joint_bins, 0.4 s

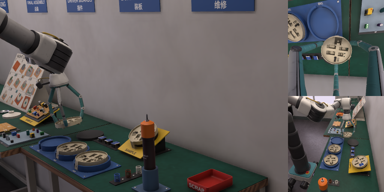R joints 57 -8 -88 75 50 -95 26, 495 191 860, 9 -13 -99, 53 84 -6, 104, tips 0 -57 199, 52 30 199, -51 30 199. Torso joints 490. Camera -186 -1420 1344, 54 81 -23, 83 -56 -6

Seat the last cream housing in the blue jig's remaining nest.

137 145 115 157 144 138 39 131 128 128 128 127 129 128 128 128 128 129
